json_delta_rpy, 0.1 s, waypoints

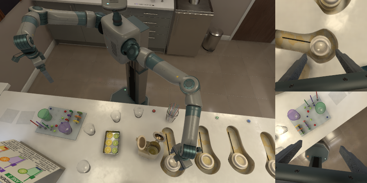R 621 1 396, 0 0 -100, 0 -100 0, 128. L 254 891 111, 0 -1 -100, 26 96 -1, 97. Base. Camera 581 879 1202, -35 -43 -83, -78 62 1

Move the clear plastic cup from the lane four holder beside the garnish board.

{"right": {"position": {"x": -0.2, "y": -0.3, "z": -0.8}, "rotation": {"roll": 0.1, "pitch": -0.1, "yaw": 0.0}}, "left": {"position": {"x": -1.2, "y": -1.0, "z": -7.5}, "rotation": {"roll": 0.2, "pitch": -0.1, "yaw": 0.5}}}
